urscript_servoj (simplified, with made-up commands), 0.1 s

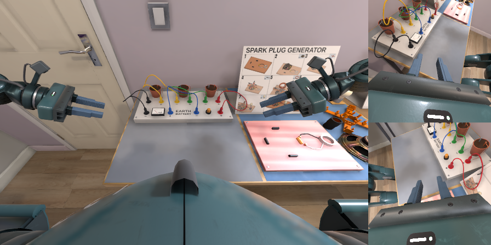R joints 108 84 -109 108 -42 63 -70, 412 -272 161, 14 77 -63, 99 -16 3, 36. L joints 100 90 -102 112 -40 57 -69, 405 278 162, 24 -80 -55, -96 -28 -1, 36. Torso joints 312. Base. Head 0 49. Camera 107 0 437, 66 0 -75, 0 -100 0
right: servoj([1.8861, 1.4635, -1.8947, 1.8876, -0.7369, 1.1046, -1.2192])
right: rq_move(171)
left: servoj([1.7450, 1.5748, -1.7797, 1.9600, -0.6993, 0.9950, -1.1958])
left: rq_move(171)
set_torso([0.312])
set_base([0.000, 0.000, 0.0000])
set_head([0.0009, 0.8496])

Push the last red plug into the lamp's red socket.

right: servoj([1.8660, 1.5404, -1.8966, 1.9338, -0.7059, 1.0293, -1.2154])
